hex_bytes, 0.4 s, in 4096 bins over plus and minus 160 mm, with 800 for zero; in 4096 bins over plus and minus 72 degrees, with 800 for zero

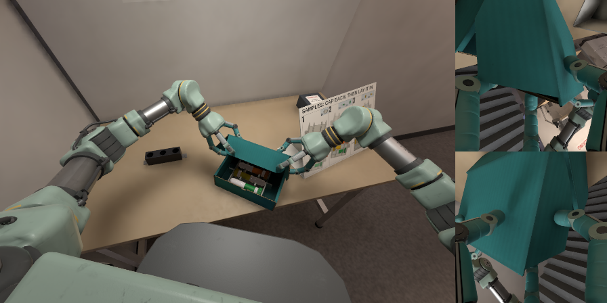R 190 494 364, -67 74 -2, 15 11 -98, 70, tips 0 -45 147, 36 20 146, -35 23 146. L 12 487 421, 60 73 -33, 61 -15 78, 52, tips 0 51 146, 20 -19 143, -20 -12 143. Base. Camera 666, 0 76 64, 100 0 0

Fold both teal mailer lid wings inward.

81080F7F38008008004D18007CE8008968657FB7618437FA80686078E8008008004B280092780C97673D8186D275781C800800800
